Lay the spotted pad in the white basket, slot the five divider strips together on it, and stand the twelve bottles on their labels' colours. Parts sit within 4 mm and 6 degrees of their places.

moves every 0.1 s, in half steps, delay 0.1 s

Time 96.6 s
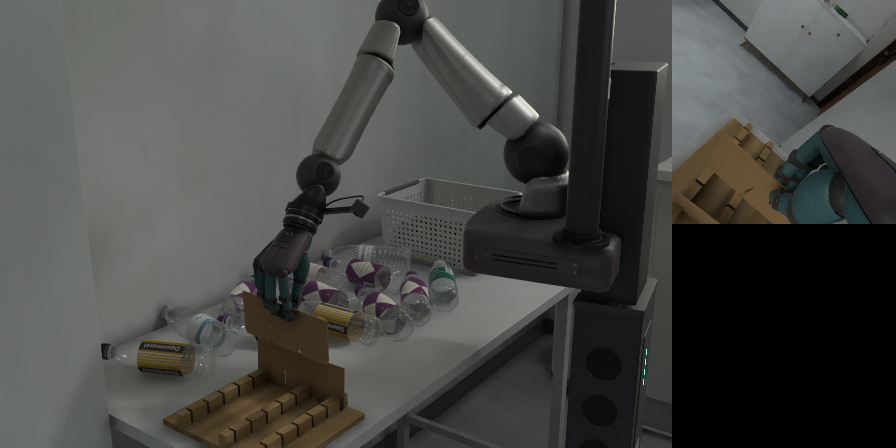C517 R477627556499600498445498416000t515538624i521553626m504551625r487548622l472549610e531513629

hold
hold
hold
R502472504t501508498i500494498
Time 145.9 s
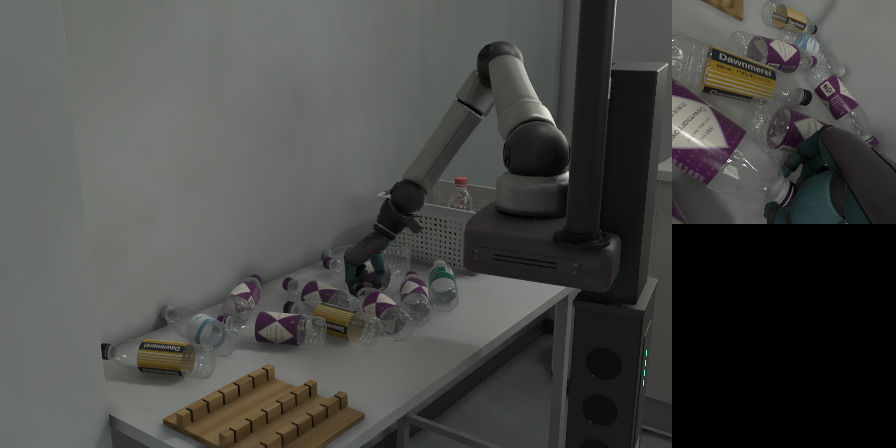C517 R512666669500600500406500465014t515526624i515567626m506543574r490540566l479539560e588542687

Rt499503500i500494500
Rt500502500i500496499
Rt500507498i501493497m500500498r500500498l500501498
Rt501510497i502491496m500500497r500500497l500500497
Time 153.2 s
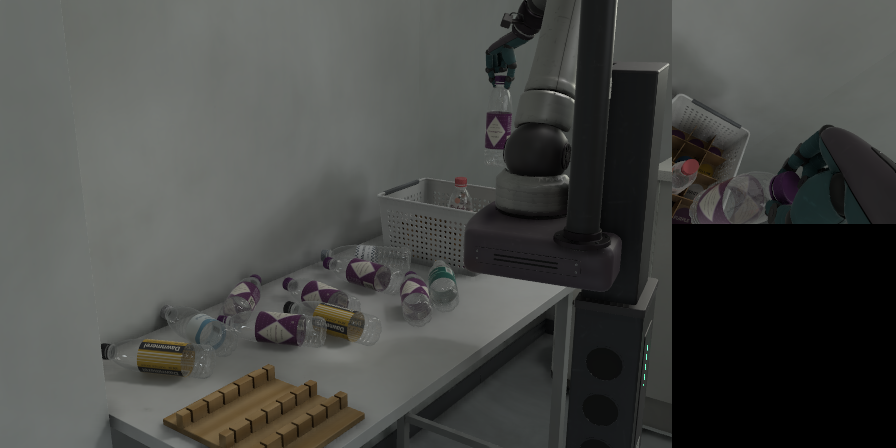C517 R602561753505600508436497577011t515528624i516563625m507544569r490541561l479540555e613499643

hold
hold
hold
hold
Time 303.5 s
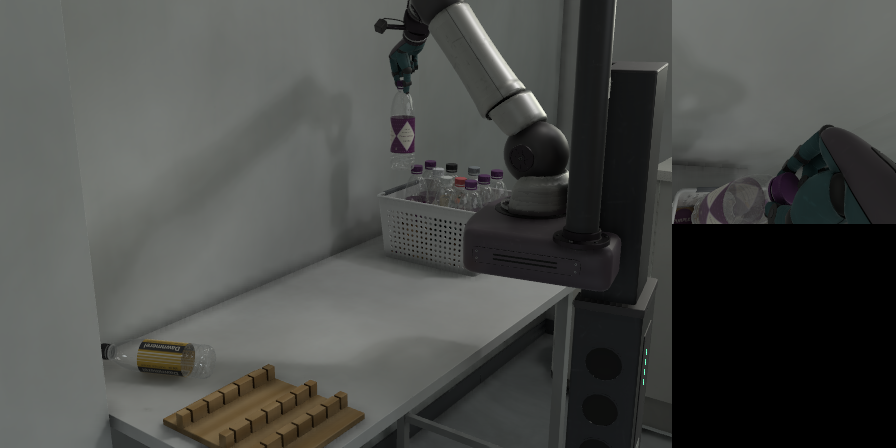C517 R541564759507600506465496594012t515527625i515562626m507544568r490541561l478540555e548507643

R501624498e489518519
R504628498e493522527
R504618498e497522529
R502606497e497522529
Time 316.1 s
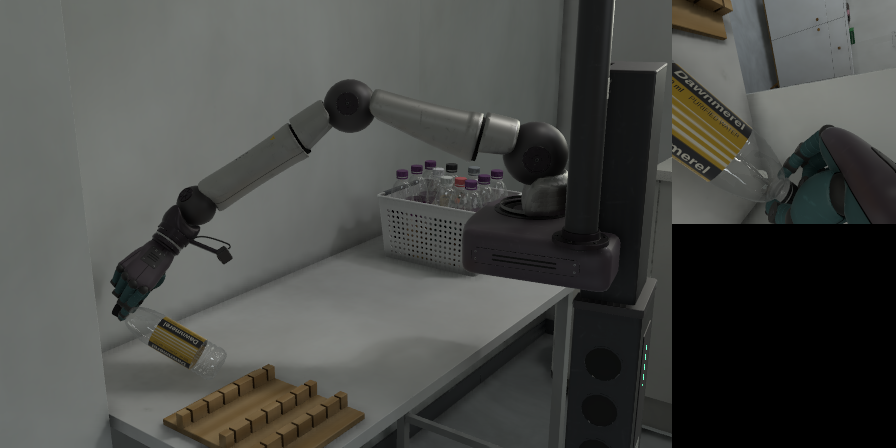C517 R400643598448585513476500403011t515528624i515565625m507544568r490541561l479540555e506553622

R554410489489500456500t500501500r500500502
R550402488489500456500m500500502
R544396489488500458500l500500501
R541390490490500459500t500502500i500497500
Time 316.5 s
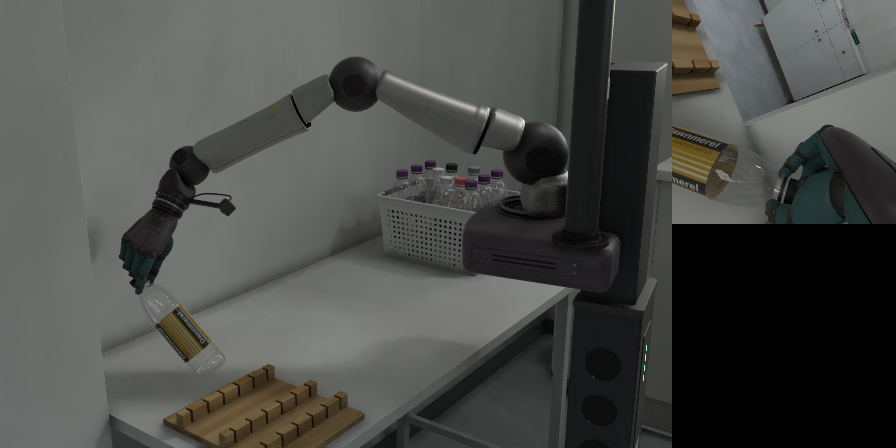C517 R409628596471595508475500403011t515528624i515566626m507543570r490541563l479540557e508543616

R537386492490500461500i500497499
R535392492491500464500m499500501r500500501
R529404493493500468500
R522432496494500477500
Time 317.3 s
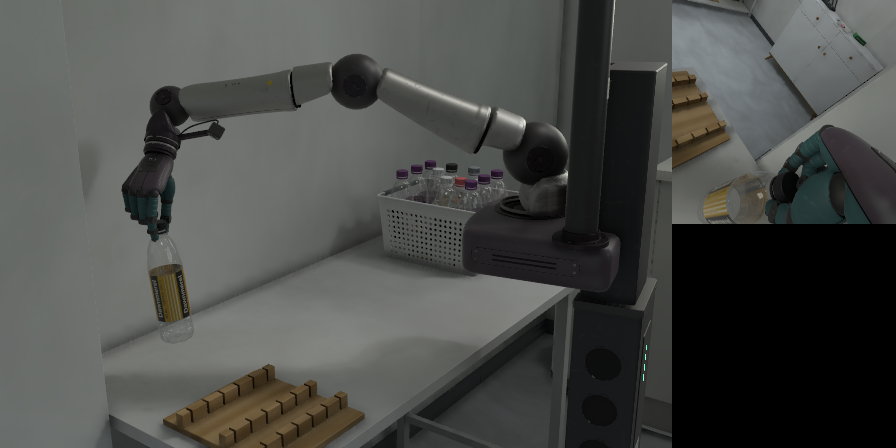C517 R418604593500600500475500403011t515528625i515565625m506543572r490541564l479540557e509541613

hold
hold
R524488524498506499500t500505499i500496500r500500499
R546480549498512499500i501496499m500500499r500500498l500500499
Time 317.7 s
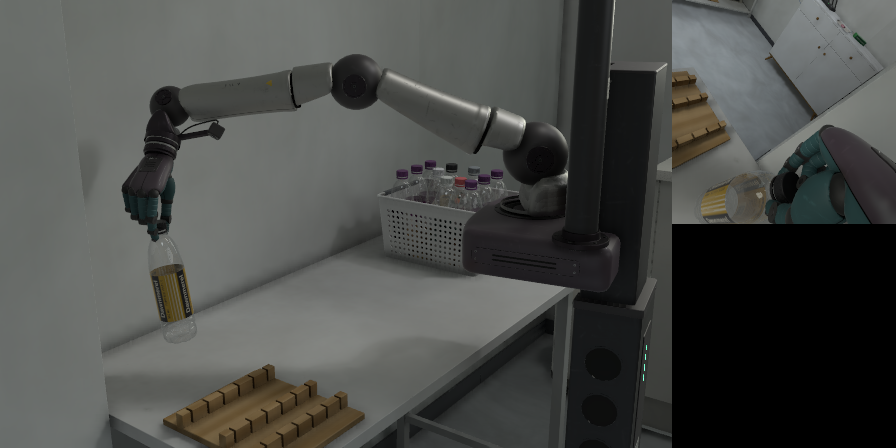C517 R418604593500600500475500403011t515528625i515565625m506543572r490541564l479540557e509541613

R573468581500518500500t500505499i501495499m500500498
R587464595500522500500t501505499i501494499m500500497r500500498l500500498
R595462605500524500500
R596462607500526500500e581406535
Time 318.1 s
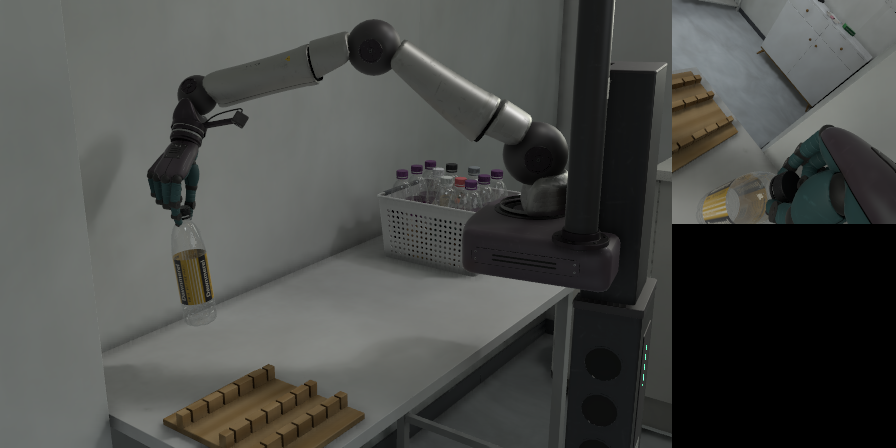C517 R429599606500600500465500406010t515529625i515565626m506543569r490541562l478540556e517527616

R598462608500526500500e582416533
R598462608500526500500e581426530
R599462606500526500500e579436523
R598462608500526500500
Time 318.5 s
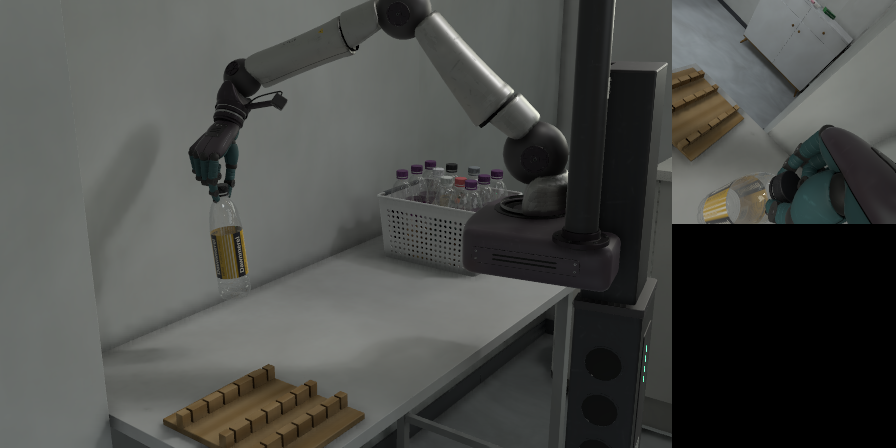C517 R444593624500600500451499413010t515529625i515564626m506543569r490541561l478540555e531511622

R598462608500526500500
R598460608500526500500
R596460607500526500500
R596462607500524500500
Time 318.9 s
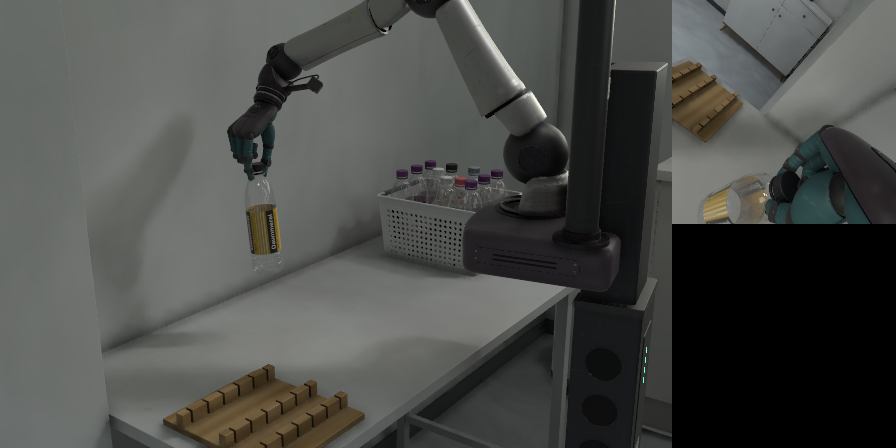C517 R460587641499600500439499421010t515529625i515564626m506543569r490541561l478540555e543502624

R596462607500524500500
R597462609500526500500
R598462608500526500500
R596462607500526500500
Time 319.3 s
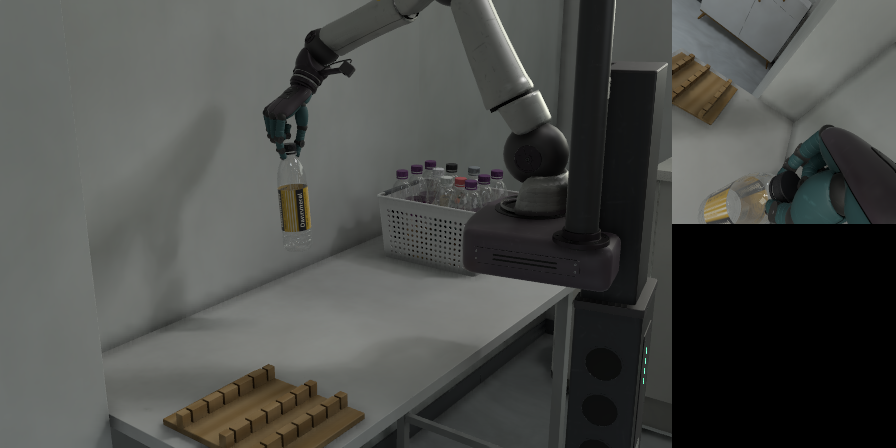C517 R476581659499600500428499431010t515529625i515564626m506543569r490541561l478540555e553497626

R596464607500526500500
R596462607500526500500e535492520
R596462607498526499500e533496523
R598462608500526500500
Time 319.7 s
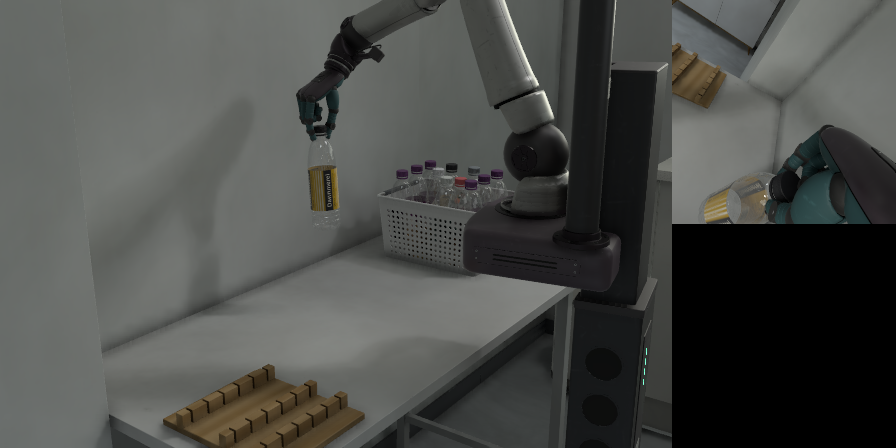C517 R491575677498600500418498442010t515529625i515564626m506543569r490541561l478540555e560495628

R596462607500526500500
R596462607500526500500
R596462607500526500500
R596464607500526500500
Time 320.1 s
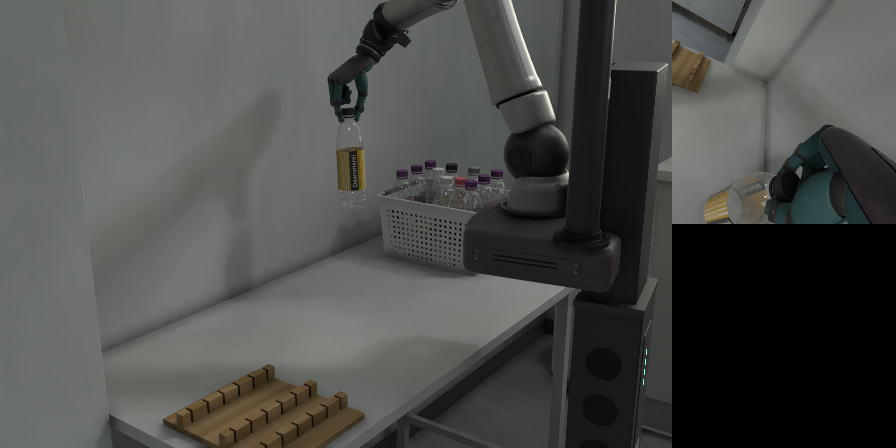C517 R507569695498600500410498455010t515529625i515564626m506543569r490541561l478540555e564495632

R597464605500524500500
R597464605500526500500
R597468605500526500500
R596472607500528500500
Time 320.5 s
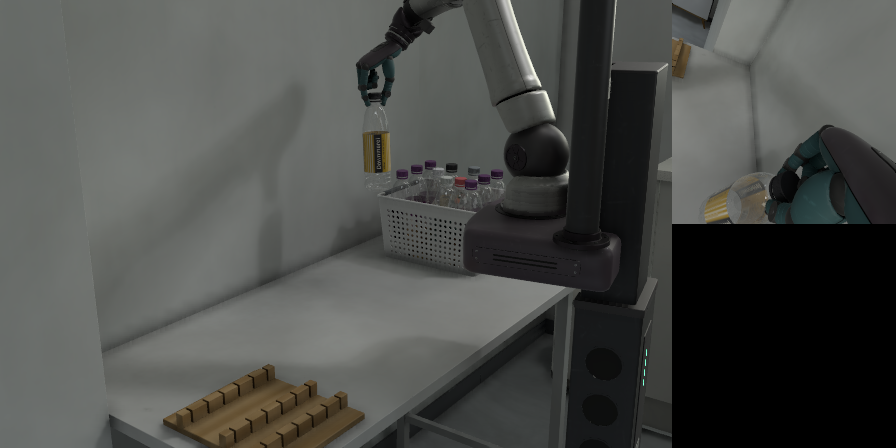C517 R523563713498600500405498469010t515529625i515564626m506543569r490541561l478540555e566497639

R598480608500530500500
R598488608500532500500e524534570
R600496609500532500500e529538574
R597500605500532500500e533542575
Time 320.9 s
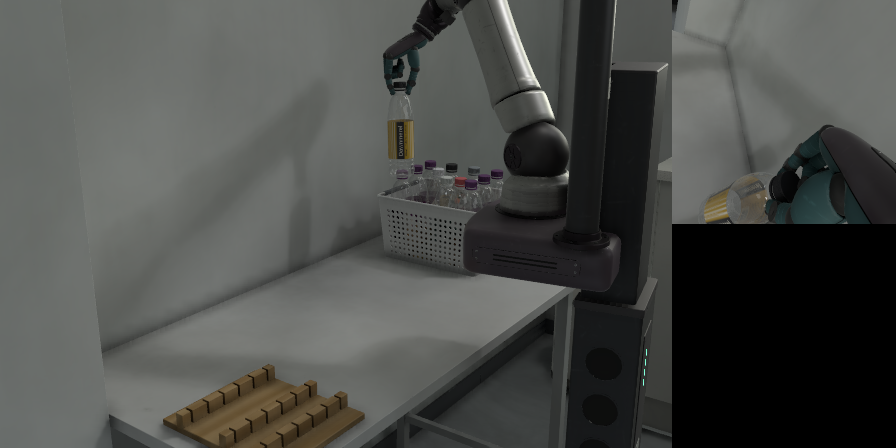C517 R539560731498600500401498486010t515529625i515564626m506543569r490541561l478540555e568502650

R587502592500530500500
R571502577500526500500
R546502547
hold
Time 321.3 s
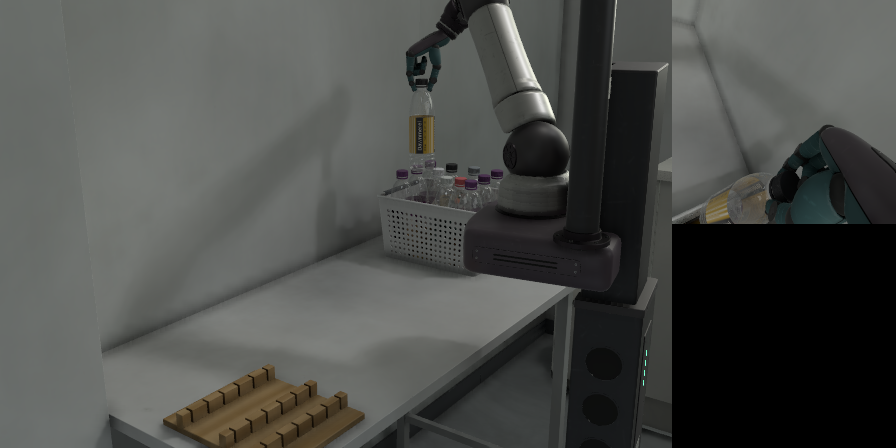C517 R553560746497600499400497503010t515529625i515564626m506543569r490541561l478540555e573509661

hold
hold
hold
hold
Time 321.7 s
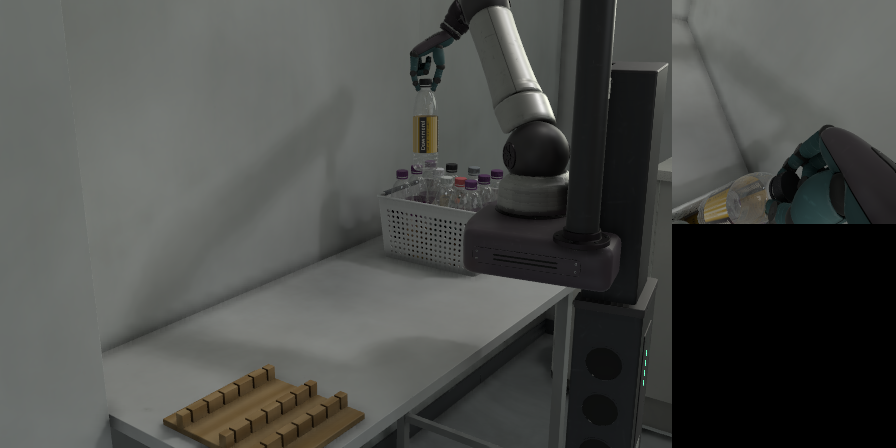C517 R554561748498600499400498504010t515529625i515564626m506543569r490541561l478540555e574511664

hold
R500498493
hold
hold
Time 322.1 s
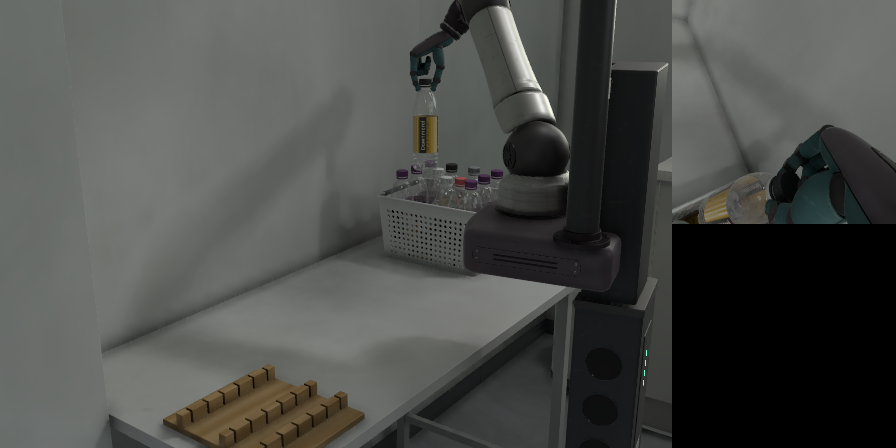C517 R554561748498600500400498504010t515529625i515564626m506543569r490541561l478540555e574510663

hold
hold
hold
hold
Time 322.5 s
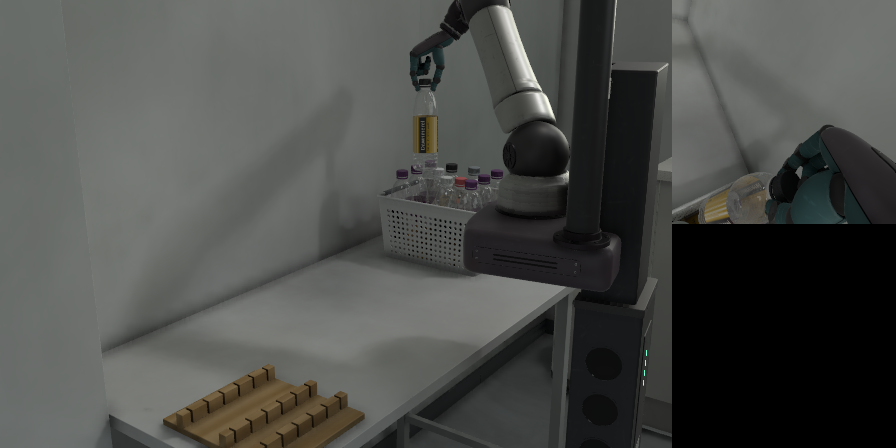C517 R554561748498600500400498504010t515529625i515564626m506543569r490541561l478540555e574510663

R501524496509500501500
R501554496514500500500
R501588496516500499500
R501608496510500500500
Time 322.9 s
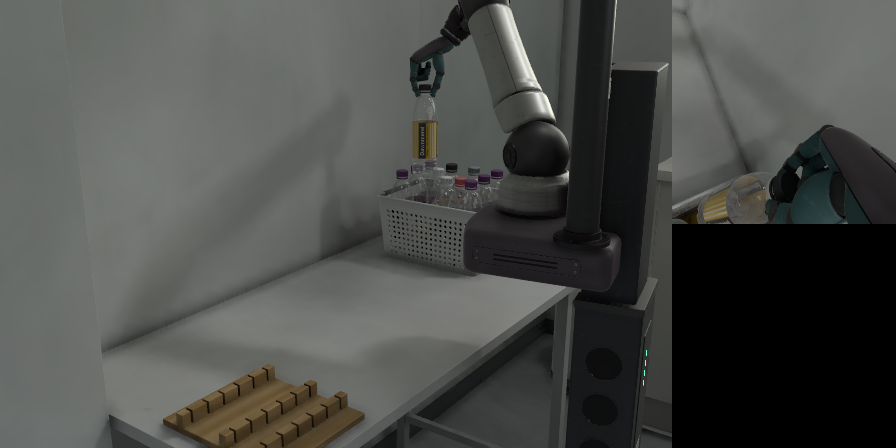C517 R554566748497600504400497504010t515529625i515564626m506543569r490541561l478540555e573509662

R502622497
R502628497
R502620497e497524525
R502608497
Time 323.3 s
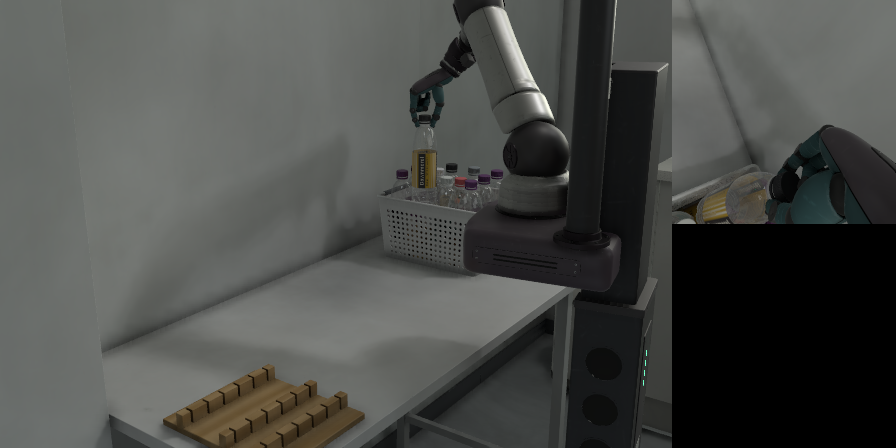C517 R554586748497600507400497504010t515529625i515564626m506543569r490541561l478540555e571511663

R502590497
R502582497
R500582497
R501588498
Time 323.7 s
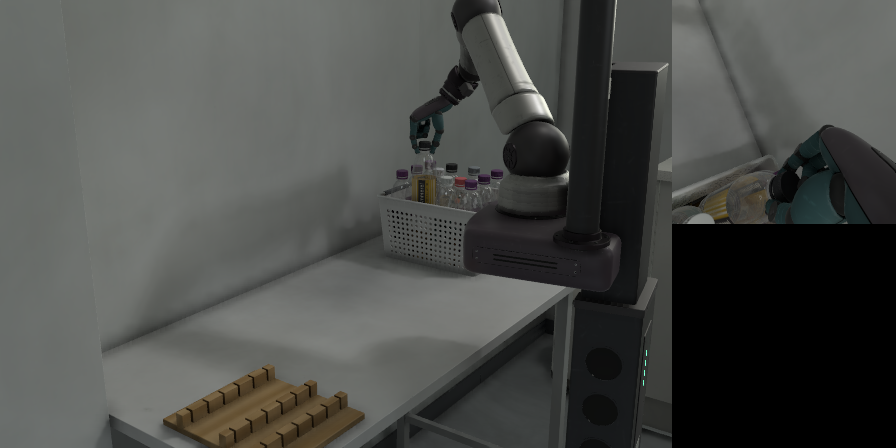C517 R554602748497600507400497504010t515529625i515564626m506543569r490541561l478540555e571515667

R501588498
R502582497
R501564496
R501546496t501504499i500496499
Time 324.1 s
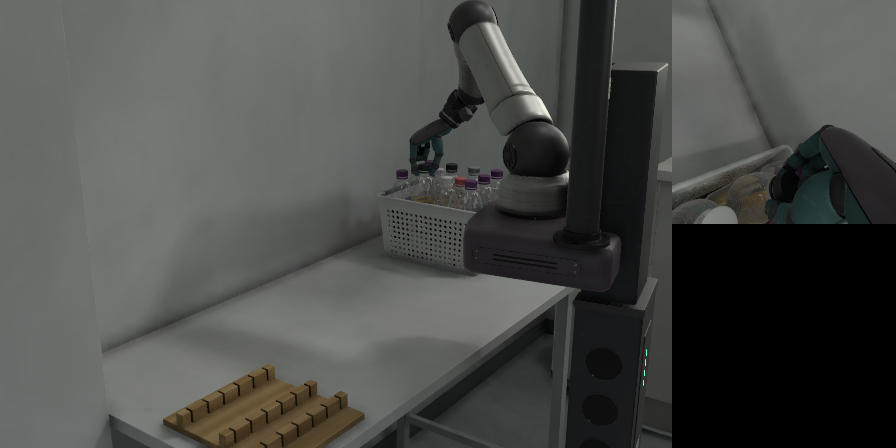C517 R554616748497600507400497504010t515529625i515564626m506543569r490541561l478540555e570520672

R500524497t500501500i500499500
Rt500499500i500501500
Rt500497500i500503500
R502500497t500495500i500505500
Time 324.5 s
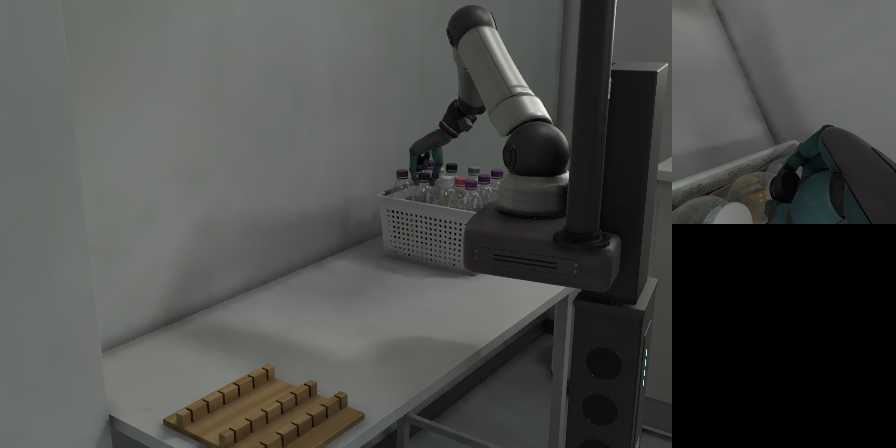C517 R554621748497600507400497504012t515528625i515565626m506543569r490541561l478540555e570523674

Rt500490500i500511500m500500502r500500502l500500502
Rt500493500i500508500
Rm500501503r500499503
Rm500500504r500500502l500500502
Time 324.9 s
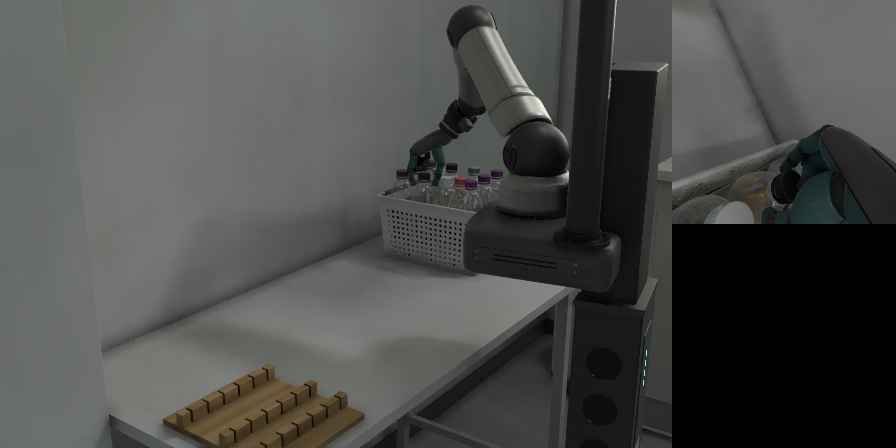C517 R554621748497600507400497504025t515519625i515575626m506543570r490541563l478540557e570523674

Rr500500502
Rr500500502l501500501
Rl501500501
R500498497
Rl500499501
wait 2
R501472498t500499500i500501500
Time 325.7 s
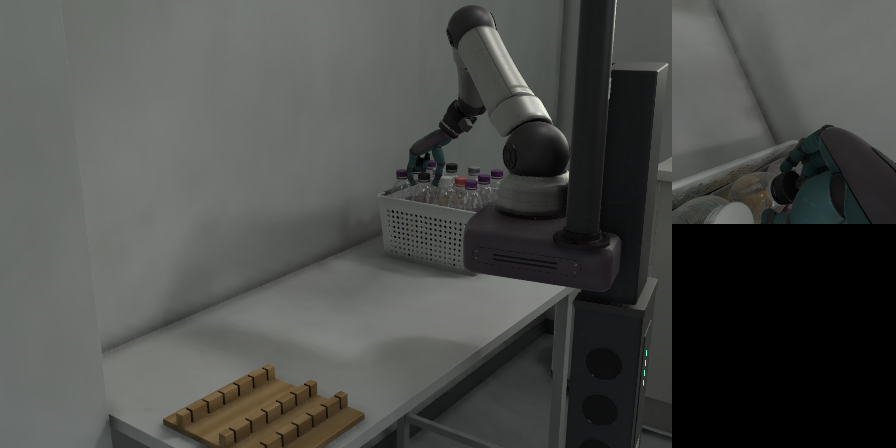C517 R554621748497600507400497504026t515519625i515575626m506543574r490540566l478539560e570523674

R501446498
R500412493e506458467
R499394484t500495500i500504500e507448456
R498384472t500486500i500513500
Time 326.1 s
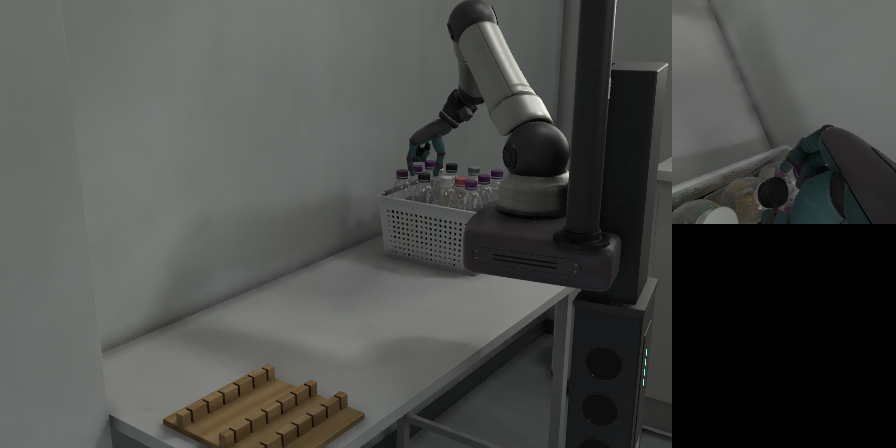C517 R554612748497600507400497504027t515518625i515576626m506543574r490540566l478539560e570520671

R497384459
R496388446i500508499
R494394442
R496408446500500500500
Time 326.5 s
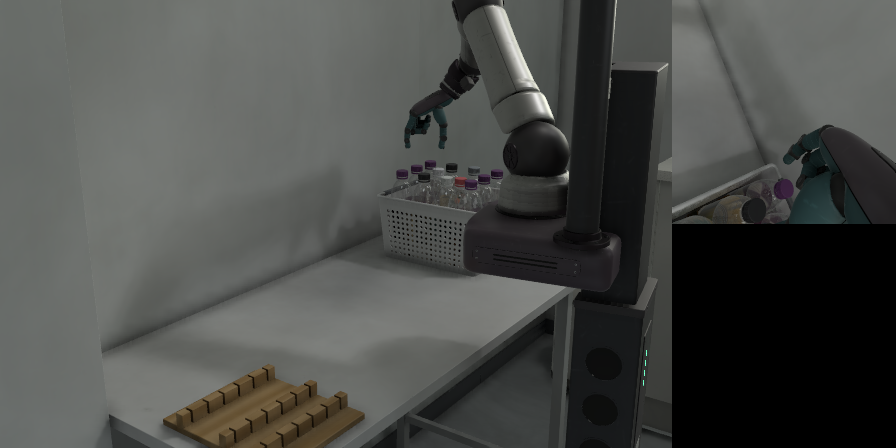C517 R553593741497600508400497504046t515505625i515589626m506543574r490540566l478539560e570510661

R497426456
R500454473
hold
R502492494
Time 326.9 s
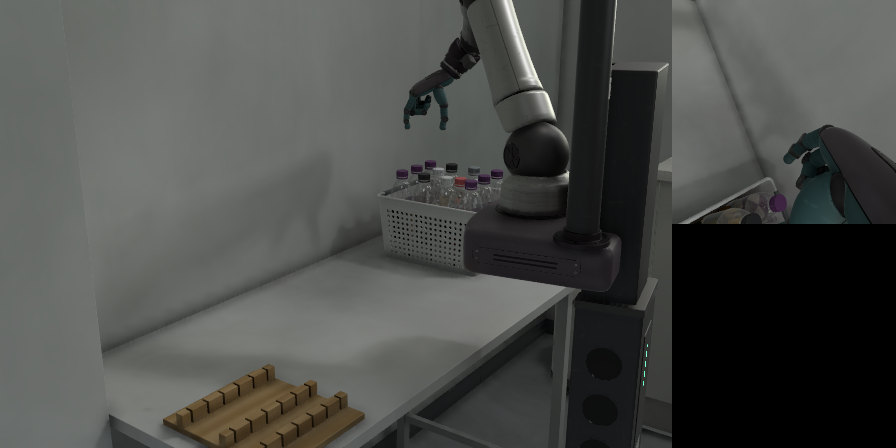C517 R553582735497600508400497504047t515504625i515589625m506543574r490540566l478539560e571502652

hold
hold
hold
hold
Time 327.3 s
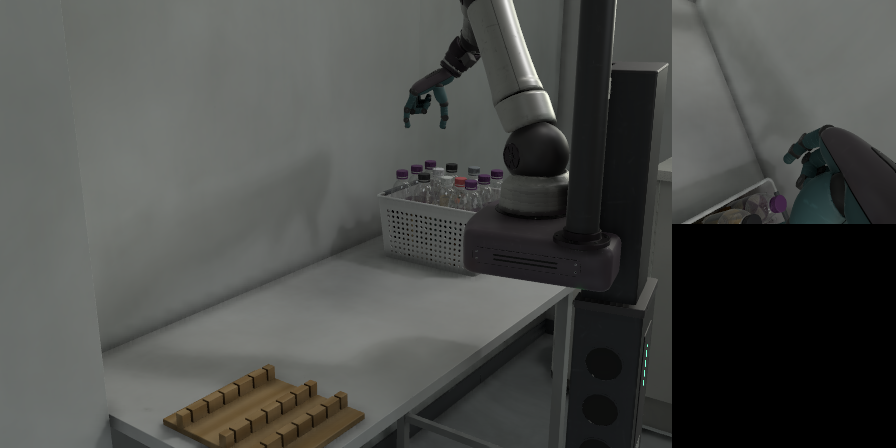C517 R553582734497600507400497504047t515504625i515589625m506543574r490540566l478539560e571502651

hold
hold
hold
hold
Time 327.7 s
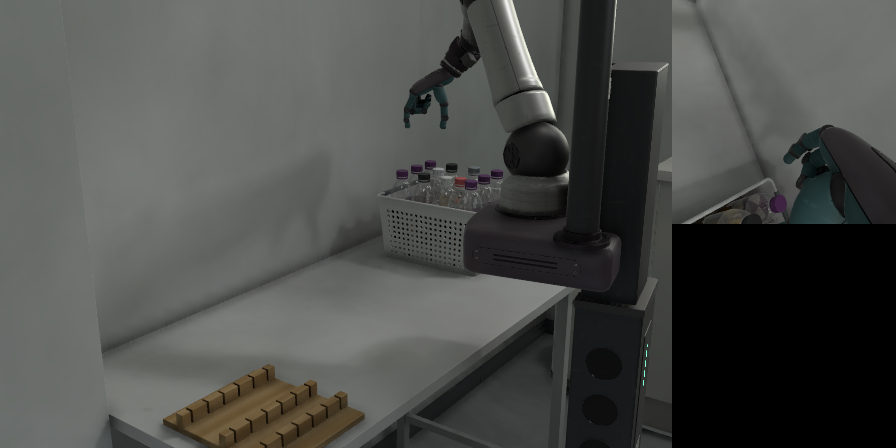C517 R553582734497600507400497504047t515504625i515589625m506543574r490540566l478539560e571502651

done
